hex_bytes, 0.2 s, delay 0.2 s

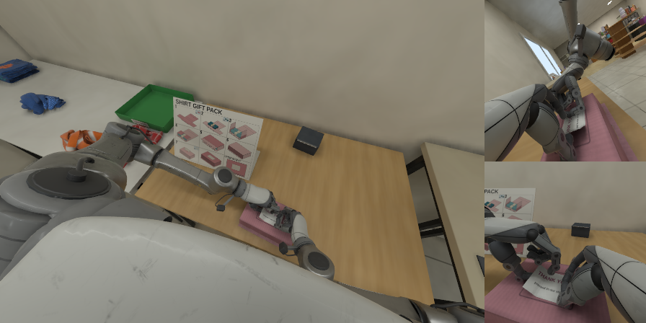R 139 653 166, -46 82 34, 49 -8 86, 0, tips 19 45 118, 21 58 120, 7 49 68, -11 47 60. L 101 635 187, 41 90 -17, -88 44 20, 18, tips 15 -23 122, 18 -69 124, 7 -47 80, -11 -43 71. Base. Head 21 56. Camera 706, 0 83 56, 100 0 0

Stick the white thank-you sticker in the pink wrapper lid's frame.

800800800800800800FFF8008008008008008008008008008008008007E185B7BA800800800D908007F2800800800800800800800800800800800800800800800
